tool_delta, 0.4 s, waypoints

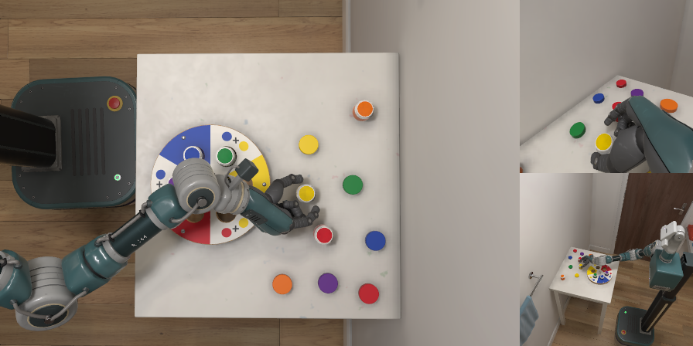R 58 996 -9, 65 67 36, 47 1 -88, 31, tips 15 15 125, 15 78 126, 6 43 74, -10 40 66, -22 39 60. Camera 1052, -3 100 3, 100 3 0

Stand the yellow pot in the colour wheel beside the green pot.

R484498515499501500490t500507500i500492500m500501500r500500500l500500500
